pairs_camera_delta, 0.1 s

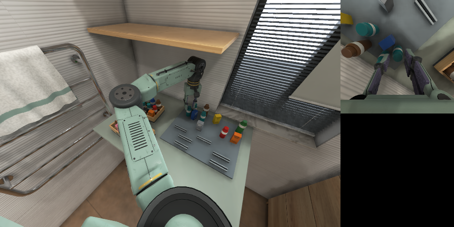R 122 -51 706, 0 72 69, -99 11 -11, 38. Base. Camera 546, 0 -72 -69

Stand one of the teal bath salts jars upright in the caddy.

position x=+0 y=+3 z=+3 rotation rx=+0.0 ry=+0.0 rz=-0.1 grip=-22 | base forward=+0 left=+0 turn_left=+0.0
